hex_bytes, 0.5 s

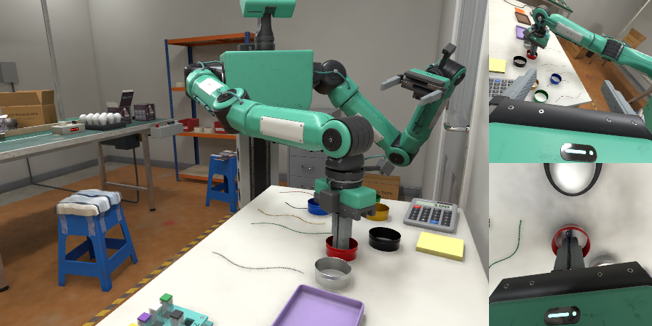R 176 317 581, -1 100 0, 49 0 -87, 3. L 429 55 919, -84 23 -50, -55 -30 78, 110. Camera 338, -1 25 97, 100 3 0

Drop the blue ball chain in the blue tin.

7D17CA4AF6B59B9801FFF8008067FD800800800000
